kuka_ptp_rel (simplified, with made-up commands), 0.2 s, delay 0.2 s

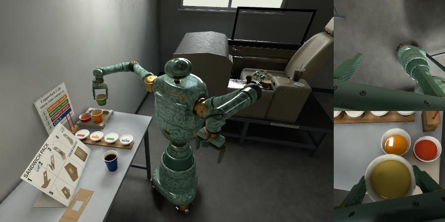R joints 83 110 -82 85 -84 94 -106, 302 -614 199, 32 38 -87, 75 -66 -1, 90. L joints 13 132 -3 105 164 -102 41, 353 448 372, 0 0 -100, 0 -100 0, 110. Torso joints 347. Base. Camera 955 739 1072, -60 -55 -58, -68 73 1

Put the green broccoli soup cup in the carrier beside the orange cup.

R: PTP_REL {A1 0.10, A2 -0.07, A3 -1.62, A4 0.05, A5 0.98, A6 -1.73, A7 -0.04}
R: GRIP(85.0)
